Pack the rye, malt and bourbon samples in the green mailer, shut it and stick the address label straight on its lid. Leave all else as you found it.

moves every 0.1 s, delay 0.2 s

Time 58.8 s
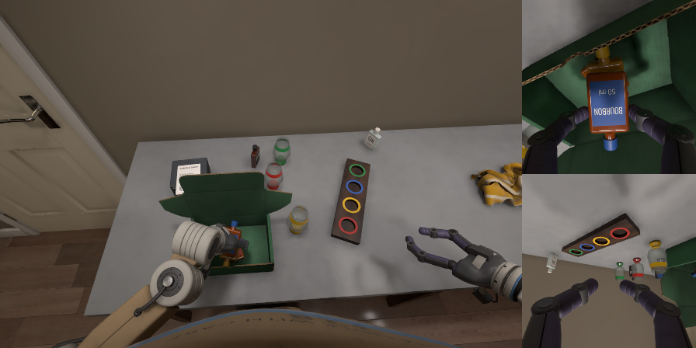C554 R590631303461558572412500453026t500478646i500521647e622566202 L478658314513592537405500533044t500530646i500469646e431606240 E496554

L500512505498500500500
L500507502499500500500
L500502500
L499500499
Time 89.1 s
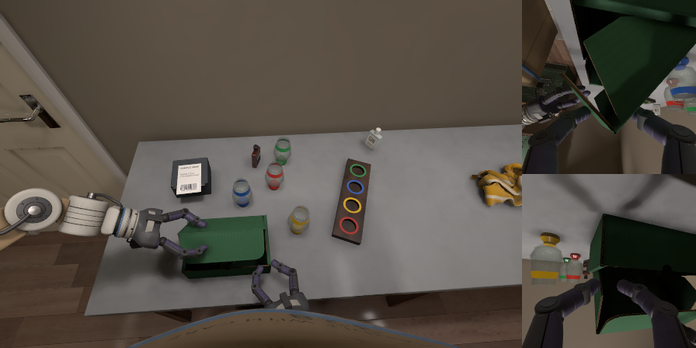C554 R504651292470544584406500466020t500481646i500518646e571601211 L464635306581558506482515597045t500531646i500469647e378578259 E496554

R521495488 L502505498515499501500t500490498i500516496
R529492487 L502507496521499501500
R533489490 L501510494524500502500t500491498i500514496
R532486494 L501514491524500502500t500490498i500513497
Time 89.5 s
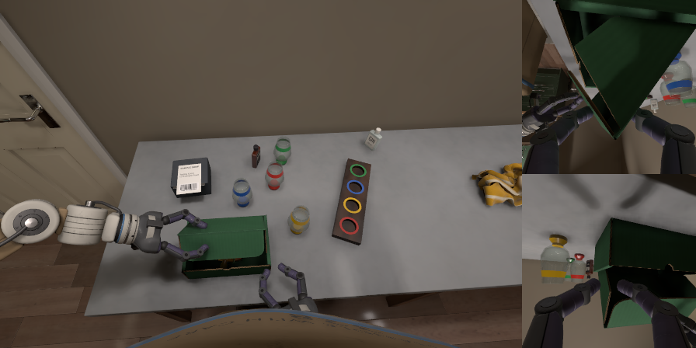C554 R511650288469544584406500466020t500481646i500518646e579599208 L464637306580557517481497598035t500527645i500475645e377580253 E496554

R527487498 L501516488522500501500t500489498i500513497
R516492499 L501517488520500501500t500490498i500514496
R506496500 L501517489518500501500t500493499i500509498
L501516490517499501500t500496500i500504499
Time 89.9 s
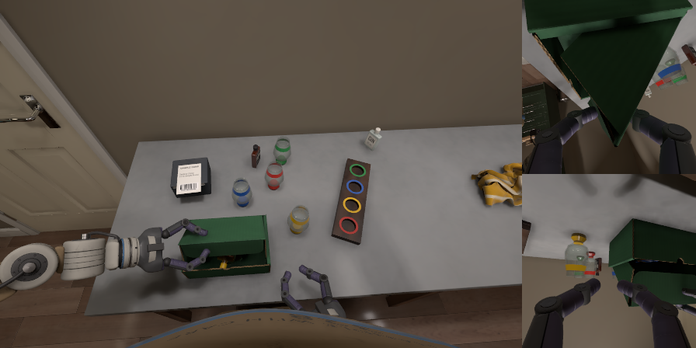C554 R521645287469545584406500466020t500481646i500518646e589595206 L464643303580550534482466592027t500524645i500480645e376583242 E496554

L500515491515499501500t500498500i500501500
L500509495510499501500t500499500i500499500
L501504498t500499500
Lt500499500i500501500
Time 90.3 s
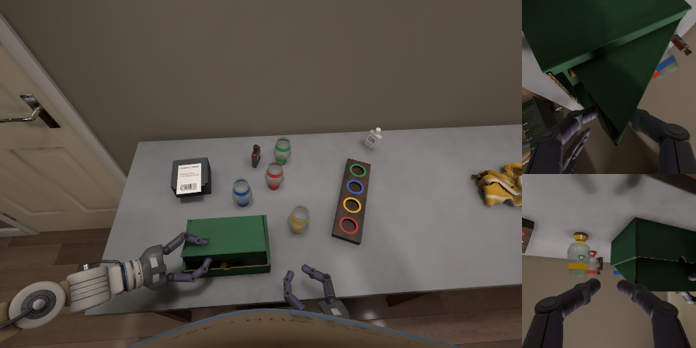C554 R521645287470544584406500466020t500481646i500518646e589595206 L464648300579543544482448584031t500525646i500478646e378586235 E496554

Lt500499500i500500501
Lt500499500
hold
R502500500
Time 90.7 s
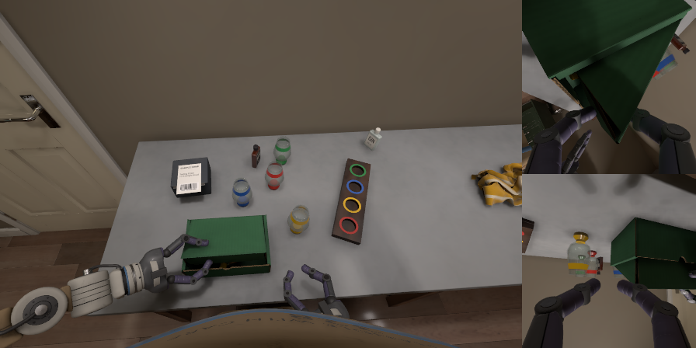C554 R521645287470544584406500466020t500481646i500518646e589595206 L464649300579543544482447583034t500526646i500476647e378586235 E496554

Lt500499500i500501500
hold
hold
L501499498492500500500t500499500i500501500
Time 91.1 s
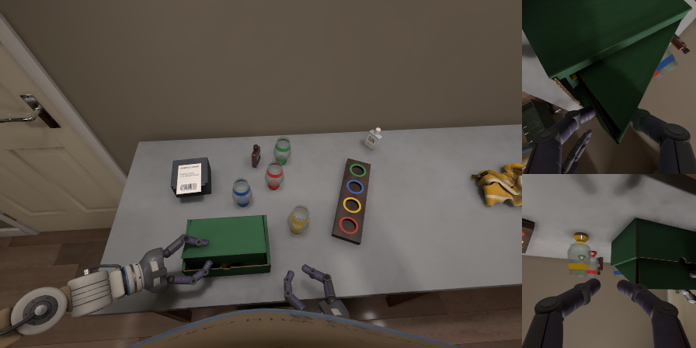C554 R521645287470544584406500466020t500481646i500518646e589595207 L464649300579543544482448583035t500526646i500475647e378586235 E496554

L501500495485500499500t500499500i500501500
L501500493481500499500t500501500i500498500
L502501492479501499500t500502499i500497499
L501504493481501499500t500509499i500490500
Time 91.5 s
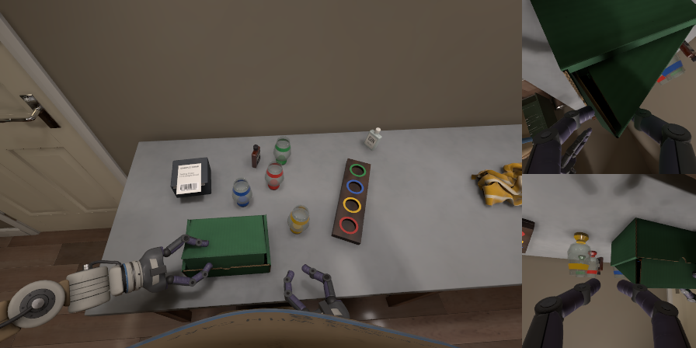C554 R521645287470544584406500466020t500481646i500518646e589595206 L464649298579549536481463591038t500529647i500474647e377585237 E496554

L501508493484500499500t500508499
L501510494487500500500t500507499i500493500
L501510496490500500500
L500510498493500500500
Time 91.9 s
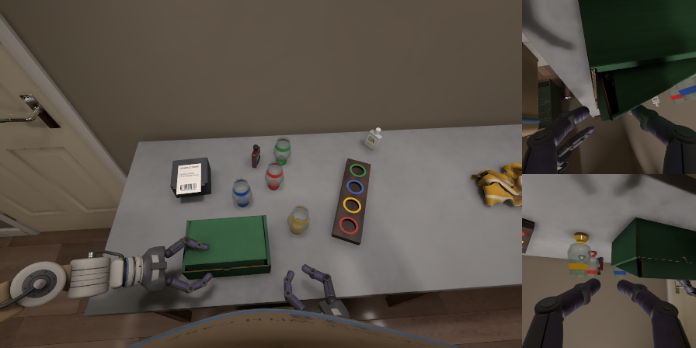C554 R521645287470544584406500466020t500481646i500518646e589595206 L464652295580555525481484597055t500537646i500466647e377584241 E496554

L500509498495500500500
L501507499t500499500
L501505499
Lt500498501
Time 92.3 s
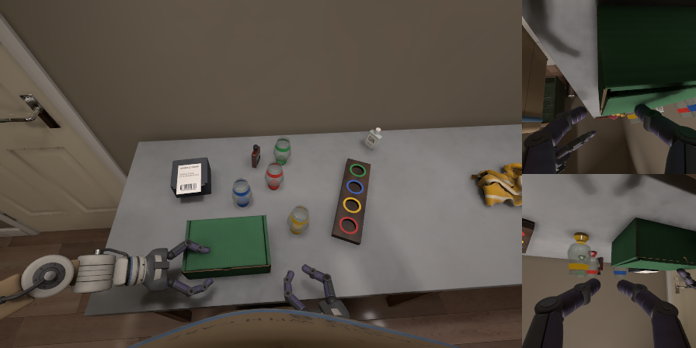C554 R521645287470544584406500466020t500481646i500518646e589595206 L464656294580556519481493598059t500540645i500464647e379586243 E496554

L501499499t500497501
L501494499
L501487499t500496500
L501477500
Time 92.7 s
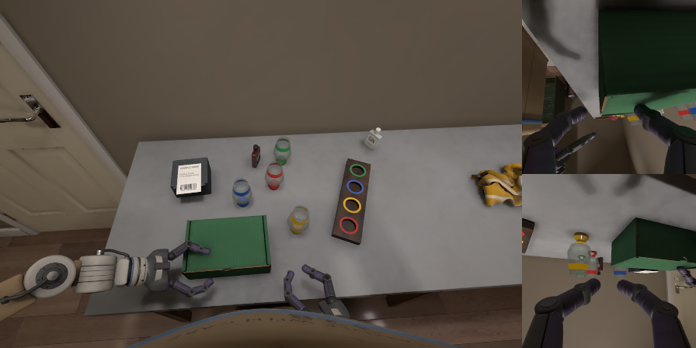C554 R521645287470544584406500466020t500481646i500518646e589595206 L464657294580557519481493598058t500539646i500464647e380586244 E496554

L501471500t500499500
L501479500
hold
hold
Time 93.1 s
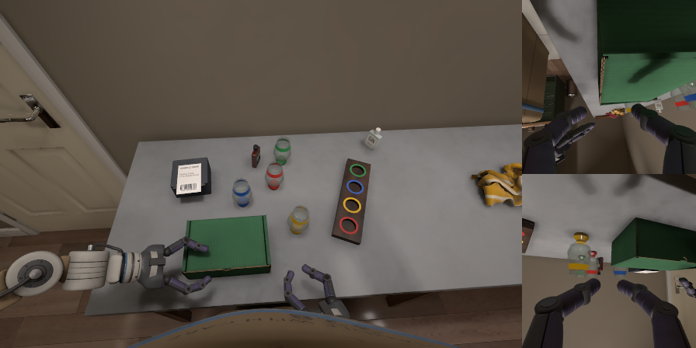C554 R521645287470544584406500466020t500481646i500518646e589595206 L464648294580557520481493598055t500536646i500464647e376583243 E496554

hold
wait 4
Rt500505500i500495500 L495497507494492496500t500488500i500512500
L488495515488483491500
Rt500505500i500495500 L485494518486479489500t500487500i500512500
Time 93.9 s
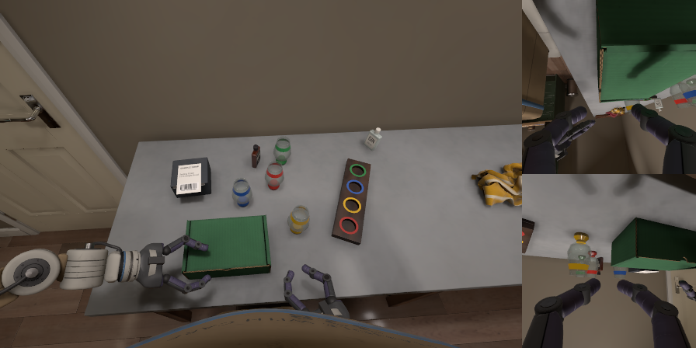C554 R521645287470544584406500466020t500481646i500518646e589595206 L464647294580556520480494598055t500536646i500464647e376582243 E496554

Rt500505500i500495500 L486494517487479489500t500496499i500505499
Rt500505500i500495500 L486495517486479488500t500489497i500514496
Rt500505500i500495500 L487496516487479488500t500496499i500505499
Rt500505500i500495500 L487496516486479488500t500489497i500514496
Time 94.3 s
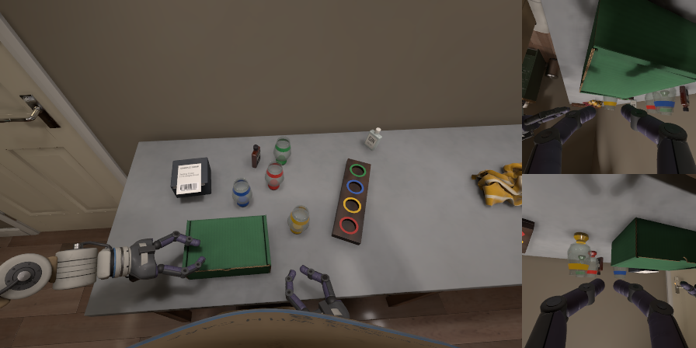C554 R521645287470544584406500466007t500488646i500512647e589595206 L458645302581549533454518587029t500523646i500477646e375583238 E496554

Rt500505500i500495500 L487497516486480488500t500499500i500501500
Rt500502499i500497499 L487499517486480488500t500504502i500496502
Rt500507497i500489495 L487500517486480488500
Rt500504498i500493497 L486501518485480488500
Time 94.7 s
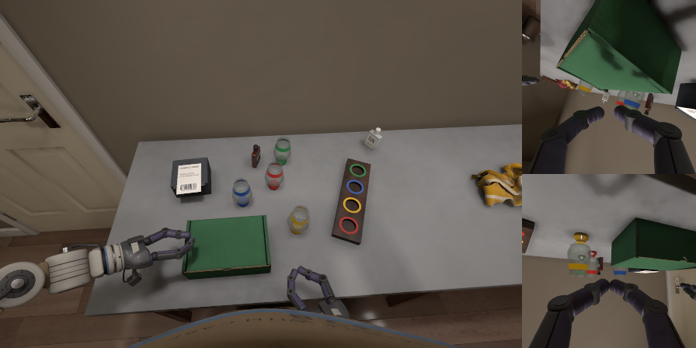C554 R521645287470544584406500466000t500493646i500508647e589595206 L452644310577543547437544564011t500514644i500487644e376584234 E496554

Ri500494498 L487502519485481488500t500502500
L487504518485481488500
L488505518485480488500
Ri500495498 L490505519485480489500
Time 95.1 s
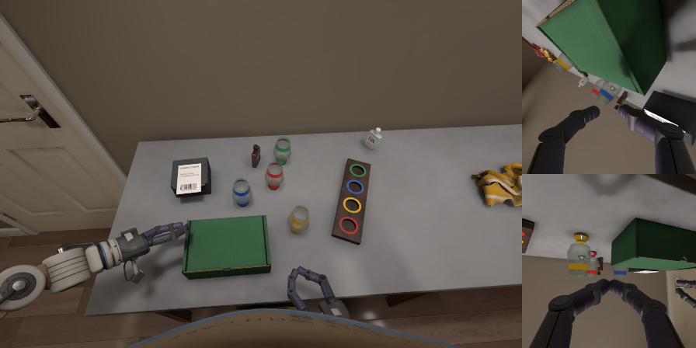C554 R521645287470544584406500466000t500494646i500507647e589595206 L446645318570542558433567532023t500520646i500481646e379587232 E496554

Rt500503499 L491506519485480489500
L493507520485480489500
L494508521485479489500
L495508523486479489500
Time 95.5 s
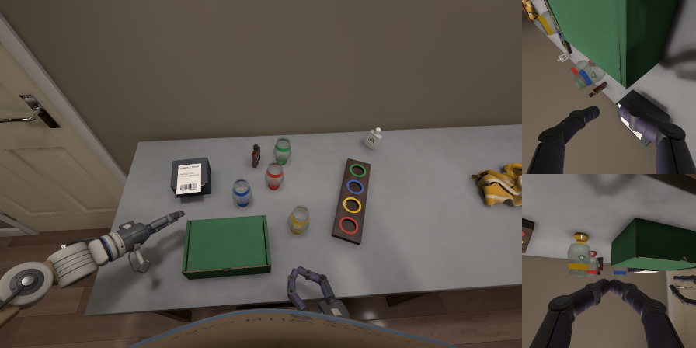C554 R521645287470544584406500466000t500494646i500507647e589595206 L441648327559545567441581497023t500521646i500481646e385592232 E496554

L496509526486479489500
Rt500503498 L499511530486479488500
L500511530488480489500
Ri500496498 L501507520492487493500
